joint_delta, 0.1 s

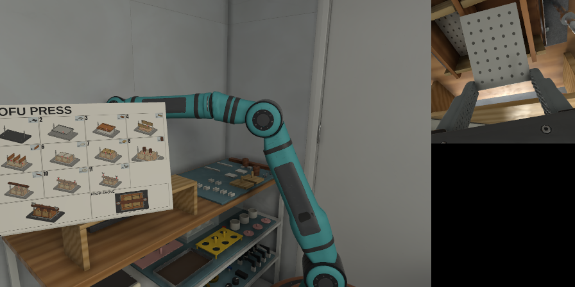R joints -34 19 75 16 101 -149, 633 462 169, -36 9 -93, 4 -99 -11, 68. Base. Camera -340 890 489, 73 -65 -22, -66 -75 1

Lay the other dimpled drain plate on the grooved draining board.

R503502507504497490490 B500500500
